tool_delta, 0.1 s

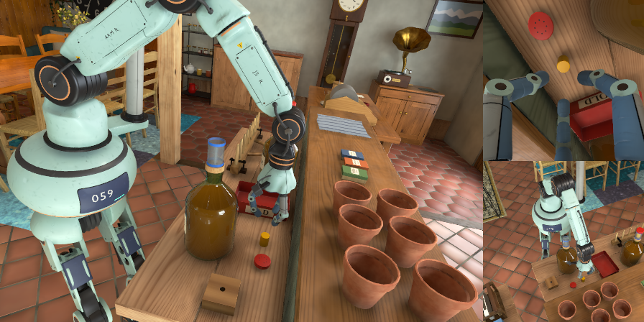R 125 452 592, -1 100 0, -38 0 93, 42, tips 0 -29 147, 25 14 147, -25 15 147. Base. Camera 1318, 5 46 89, 99 -11 0

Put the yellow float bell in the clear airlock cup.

R500500538501499500499t500500500i499500500m500500500 B500500500
